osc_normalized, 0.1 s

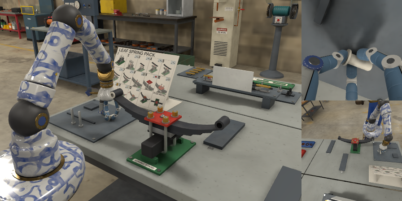R 499 133 888, -1 0 -100, 100 2 -1, 17, tips 0 -14 147, 16 9 147, -15 9 148. Base. Camera -306 -750 1441, 73 57 -38, 61 -79 -2

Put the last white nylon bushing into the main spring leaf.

[0.000, 0.000, 0.000, 0.000, 0.000, 0.000, 1.00, 0.000, 0.014, -0.012, -0.031, -0.018, -0.013, 0.028, -0.022, -0.019, 0.000, 0.000, 0.000]
